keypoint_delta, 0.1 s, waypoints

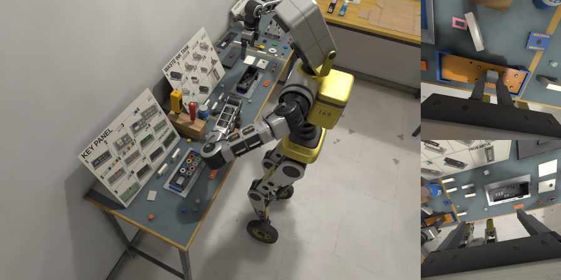R 197 827 1213, 0 100 0, 44 0 90, 110. L 116 1070 880, 0 100 0, 44 1 90, 24. Base. Camera 1960, 1 78 62, 100 -2 0

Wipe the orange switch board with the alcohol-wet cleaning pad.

R500500500 L502502502498499497502500506 B499500500
